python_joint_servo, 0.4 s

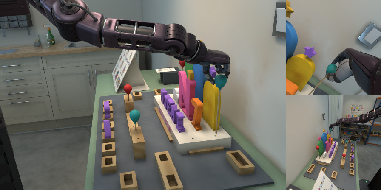R joints 18 54 3 45 86 -30 -33, 497 -612 243, 38 1 -93, 85 -41 34, 17, tips 13 18 104, 13 58 105, 5 38 53, -8 35 47, -18 35 43. Torso joints 928. Base. Camera -62 -1059 463, 51 79 -36, 83 -56 -6
arm.servo_j([0.311, 0.934, 0.058, 0.778, 1.502, -0.525, -0.584])
arm.gripper.move(0.017)
arm.move_thumb(0.013, 0.018, 0.104)
arm.move_index(0.013, 0.058, 0.105)
arm.move_middle(0.005, 0.038, 0.053)
arm.move_ring(-0.008, 0.035, 0.047)
arm.move_little(-0.018, 0.035, 0.043)
torso.move(0.928)
base.move(0.000, 0.000, 0.000)

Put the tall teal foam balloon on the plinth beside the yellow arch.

arm.servo_j([0.319, 0.923, 0.060, 0.762, 1.507, -0.522, -0.605])
arm.gripper.move(0.002)
arm.move_thumb(0.014, 0.027, 0.102)
arm.move_index(0.014, 0.050, 0.103)
arm.move_middle(0.005, 0.037, 0.053)
arm.move_little(-0.018, 0.035, 0.042)
